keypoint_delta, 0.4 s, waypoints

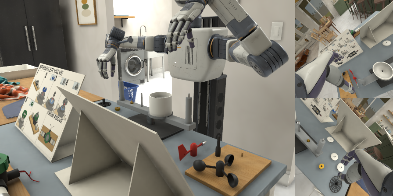R -202 240 1211, 1 100 -1, -54 0 -84, 32, tips 15 23 124, 24 70 125, 6 70 125, -10 40 66, -21 39 59. L 109 70 809, 0 100 0, 74 0 67, 96, tips 15 12 123, 21 -106 124, 4 -106 125, -13 -107 122, -28 -104 102. Camera 417, -1 29 96, 100 3 0

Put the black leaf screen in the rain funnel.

R455592556504501501493500498t500499500i500501500m500501500r500500500l500500500 L500500500500500500500500500
